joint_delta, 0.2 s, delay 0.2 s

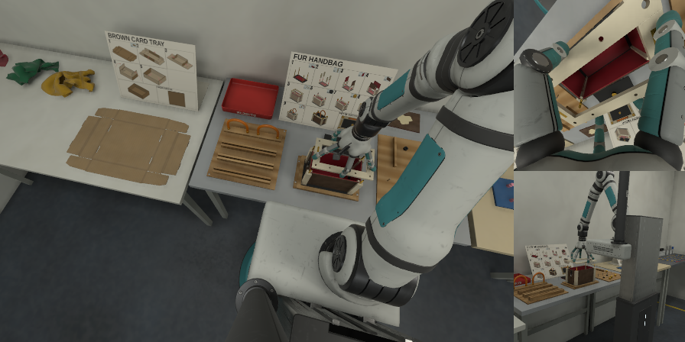R joints 2 25 131 -1 24 -2, 446 -15 182, 1 -1 -100, 100 1 1, 130, tips 0 -77 147, 104 -34 137, 42 58 147, -42 58 147, -102 -33 139. Torso joints 874. Base. Camera -2 201 938, 38 9 -92, 24 -97 0

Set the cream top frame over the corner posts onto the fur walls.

R486519507509475505485t500516501i494502504m494487500r505486501l501501501 B500500500
